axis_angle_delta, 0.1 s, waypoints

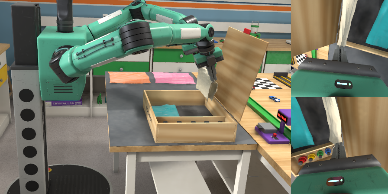R 691 -277 226, 35 9 -93, 94 -2 35, 2. L 696 -56 223, 34 -8 -94, -94 2 -34, 2. Base. Camera 175 -1674 628, 15 93 -33, 99 -14 5

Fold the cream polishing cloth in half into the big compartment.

right position: 0.4 -1.1 -1.7; rotation: -0.22 0.97 0.10 1.7; gripper: 0.0
left position: 0.4 -1.1 -1.6; rotation: -0.16 0.98 0.10 1.3; gripper: 0.0
base: 0.0 0.0 0.0
